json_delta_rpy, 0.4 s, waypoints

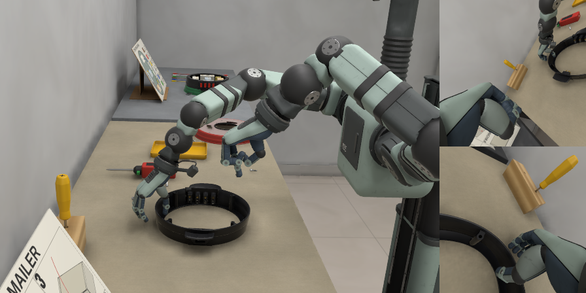R 612 2 33, -16 -7 -99, 91 37 -17, 40, tips 13 13 105, 18 66 105, 3 66 105, -11 66 102. L 432 290 273, 0 0 -100, -97 26 0, 0, tips 18 -38 68, 15 -40 104, 5 -37 62, -9 -34 56. Base. Camera 516 1115 611, -5 -94 -33, -100 4 5

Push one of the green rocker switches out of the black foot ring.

{"right": {"position": {"x": 3.1, "y": 1.3, "z": 25.6}, "thumb": {"thumb_x": 0.1, "thumb_y": -0.8, "thumb_z": 0.3}, "index": {"index_x": -0.1, "index_y": -0.7, "index_z": -0.4}, "middle": {"middle_x": 0.0, "middle_y": 0.1, "middle_z": 0.0}, "ring": {"ring_x": 0.1, "ring_y": -0.5, "ring_z": 0.1}}, "left": {"position": {"x": 0.7, "y": -1.2, "z": 0.0}, "rotation": {"roll": 0.4, "pitch": -0.1, "yaw": -0.5}, "thumb": {"thumb_x": -0.2, "thumb_y": -0.8, "thumb_z": 0.2}, "index": {"index_x": -0.2, "index_y": -0.2, "index_z": 0.4}, "middle": {"middle_x": 0.0, "middle_y": 0.0, "middle_z": -0.1}, "ring": {"ring_x": 0.0, "ring_y": 0.0, "ring_z": -0.1}}, "base": {"forward": 0.0, "left": 0.1, "turn_left": 0.0}}
